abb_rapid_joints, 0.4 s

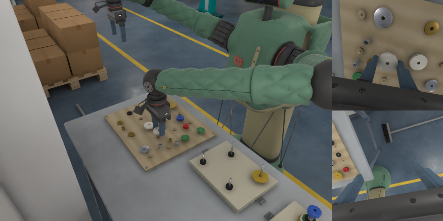R joints 125 64 -100 112 -68 104 -130, 645 -369 1090, 0 0 -100, 0 -100 0, 110. L joints 118 38 -116 111 107 -75 67, 711 114 876, 0 0 -100, 0 -100 0, 41. Torso joints 465. Camera 1048 765 1497, -40 -70 -59, -86 52 -3
T_ROB_R: MoveAbsJ [125.3,63.6,-99.9,111.7,-67.6,104.0,-130.4], vmax, fine, tool0;
T_ROB_R: g_MoveTo 110.0;
T_ROB_L: MoveAbsJ [117.9,37.5,-116.3,111.5,107.2,-74.6,66.6], vmax, fine, tool0;
T_ROB_L: g_MoveTo 41.1;
Set_torso [465.3];

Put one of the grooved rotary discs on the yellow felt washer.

T_ROB_R: MoveAbsJ [125.3,63.6,-100.0,111.7,-67.6,104.0,-130.3], vmax, fine, tool0;
T_ROB_L: MoveAbsJ [123.0,46.9,-116.7,117.1,108.4,-78.9,66.5], vmax, fine, tool0;
T_ROB_L: g_MoveTo 37.1;
